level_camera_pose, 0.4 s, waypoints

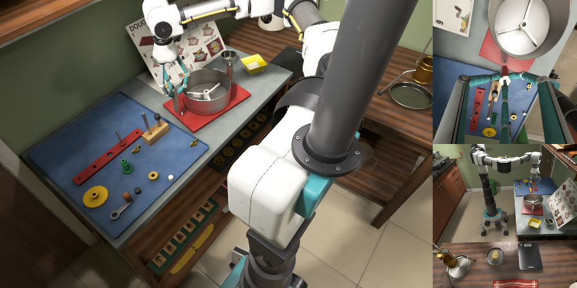R -185 688 807, 0 100 0, 60 0 -80, 18, tips 0 -15 199, 13 8 199, -13 8 199. Base. Camera 1677, -4 78 63, 100 5 0
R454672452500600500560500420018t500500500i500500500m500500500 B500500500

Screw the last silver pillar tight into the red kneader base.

R454673452500600500560500420003t500514495i481489492m519490492
